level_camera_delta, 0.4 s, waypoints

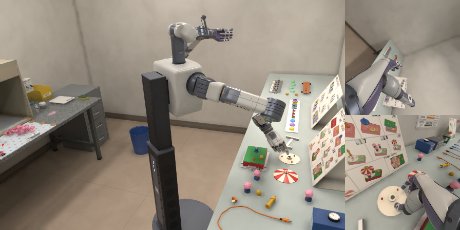R 568 925 1428, 50 87 6, 11 1 -99, 29, tips 15 16 124, 15 77 125, 6 44 74, -10 40 66, -21 39 59. L 357 329 1958, 99 -3 -13, -14 -36 -92, 96, tips 15 12 123, 21 -106 124, 4 -106 125, -13 -107 122, -28 -104 102. Base. Camera 990, -3 42 91, 100 8 0

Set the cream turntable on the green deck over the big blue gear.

R523535502500500500501t500500500i500500500m500500501r500500500l500500502 L500500500 B500500500
